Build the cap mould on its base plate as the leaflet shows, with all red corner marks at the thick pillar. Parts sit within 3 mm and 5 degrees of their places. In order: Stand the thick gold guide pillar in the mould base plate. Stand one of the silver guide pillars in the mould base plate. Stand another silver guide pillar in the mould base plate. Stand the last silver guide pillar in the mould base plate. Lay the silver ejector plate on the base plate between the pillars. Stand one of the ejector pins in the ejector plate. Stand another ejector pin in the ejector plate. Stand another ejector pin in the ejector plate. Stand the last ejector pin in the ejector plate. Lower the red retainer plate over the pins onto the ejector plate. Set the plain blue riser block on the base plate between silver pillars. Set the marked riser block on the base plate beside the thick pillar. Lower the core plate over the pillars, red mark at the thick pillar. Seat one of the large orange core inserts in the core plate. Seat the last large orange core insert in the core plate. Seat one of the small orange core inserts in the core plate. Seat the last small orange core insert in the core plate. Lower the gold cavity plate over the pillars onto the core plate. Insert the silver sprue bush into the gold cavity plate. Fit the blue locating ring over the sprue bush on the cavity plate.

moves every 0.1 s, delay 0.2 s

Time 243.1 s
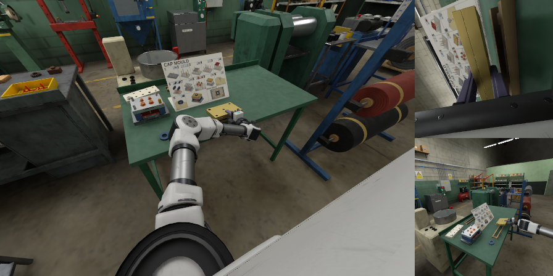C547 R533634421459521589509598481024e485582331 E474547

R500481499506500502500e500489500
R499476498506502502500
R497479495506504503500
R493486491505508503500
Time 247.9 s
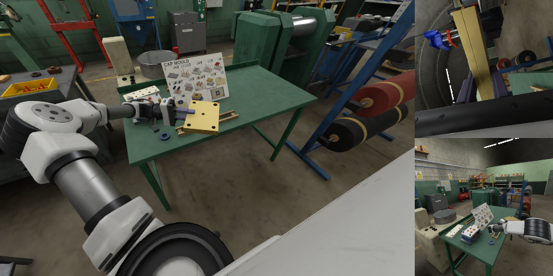C547 R491594368599505490496600502024e428546295 E474547

B501501500
R500496499499500495500 B501502499
B502504497
B503506496
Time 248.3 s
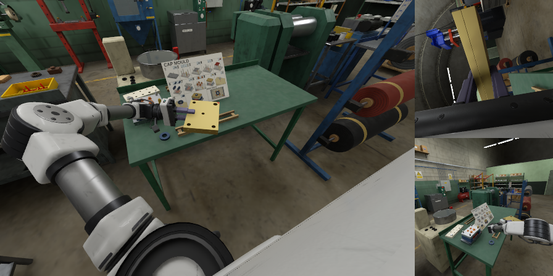C547 R491594368599503490498600501024e427547295 E474547

B504508496
R500496500499500496500 B505510495
B505511494
B506513493
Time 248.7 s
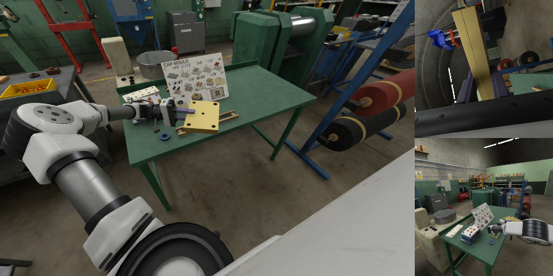C547 R491594368599502490498600501024e427548296 E474547

B507515492
B508517491
B509518491
B510519490
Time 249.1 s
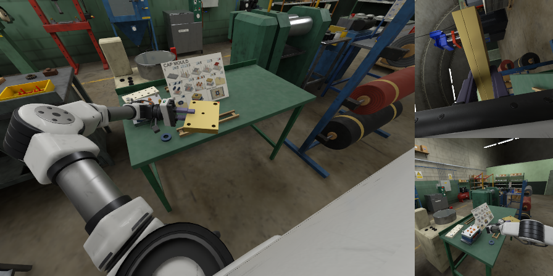C547 R491594368599501490499600500024e427548296 E474547

B510521488
B511523487
B512525487
B513526486
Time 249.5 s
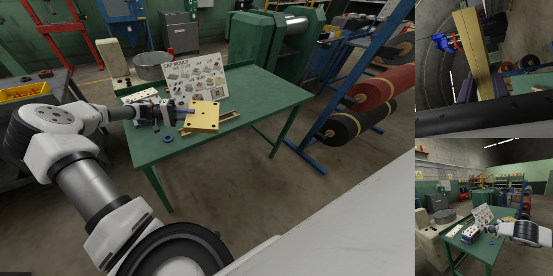C547 R491594368600501490499600500024e427548296 E474547

R500497499 B513527485
B514529485
B515531484
B516532483
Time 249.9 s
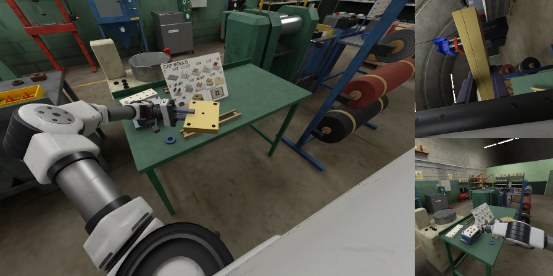C547 R491594368600501490499600500024e426548296 E474547

B516533482
B517534482
B518535481
B518537480
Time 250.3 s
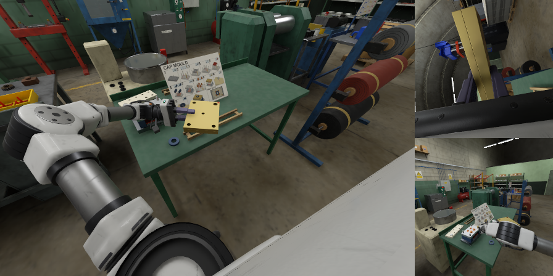C547 R491594368600501490499600500024e426548296 E474547

B519538479
B519539479
B520540479
B520541478
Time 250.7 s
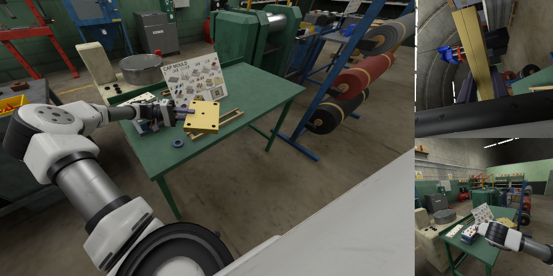C547 R491594368600501490499600500024e427548296 E474547

B521542477
B521543477
B522543477
B522544476
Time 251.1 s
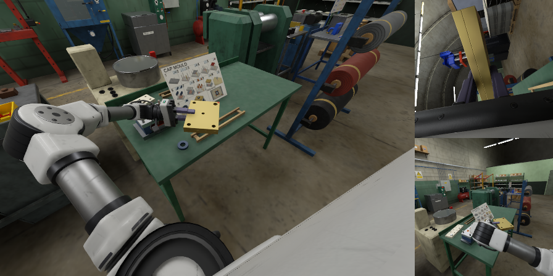C547 R491594368600501490499600500024e426548296 E474547

B523545476
B523546475
B523546475
B523546475
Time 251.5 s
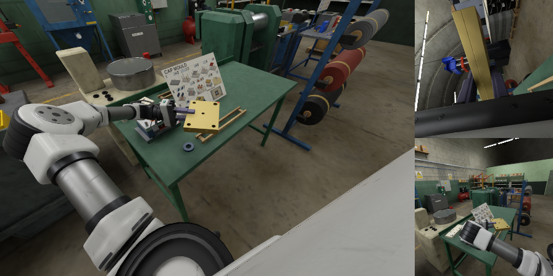C547 R491594368600501490499600500024e427548296 E474547

B523547475
B524547474
B524548474
B524548474
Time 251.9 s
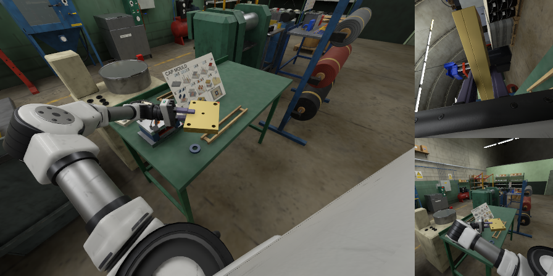C547 R491594368600501490499600500024e427548296 E474547

B524548474
B524548474
B524548474
B524548474
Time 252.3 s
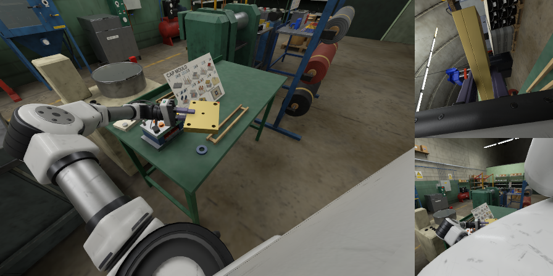C547 R491594368600501490499600500024e426548297 E474547

B524548474
B524549474
B524548474
B524548475
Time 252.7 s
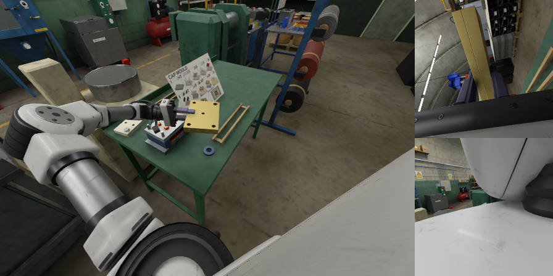C547 R491594368600501490499600500024e425548296 E474547

B524547475
B524547475
B523546475
B523546475
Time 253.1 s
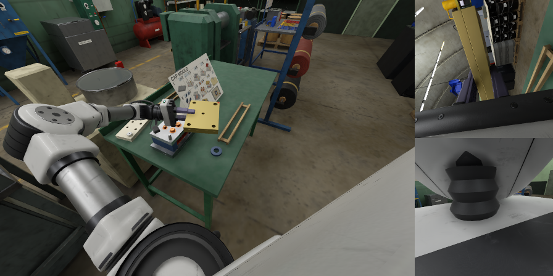C547 R491594368600501490499600500024e427548296 E474547

B523545475
B522545476
B522544477
B521543477
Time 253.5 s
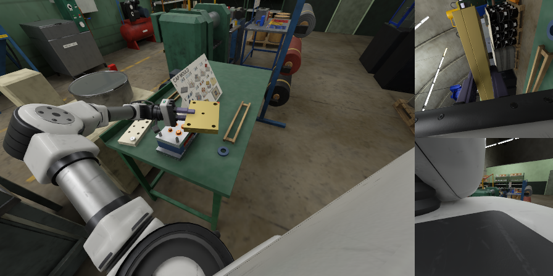C547 R491594368600501490499600500024e427548295 E474547

B521542477
B521541477
B520540478
B520540479
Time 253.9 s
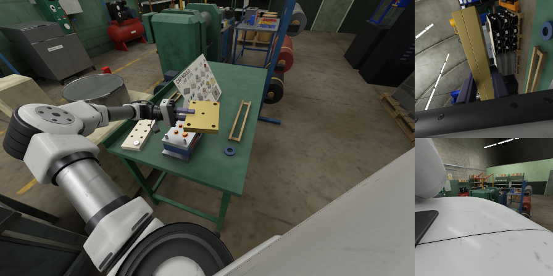C547 R491594368600501490499600500024e426548296 E474547

B519539480
B518537480
B518536480
B517535481
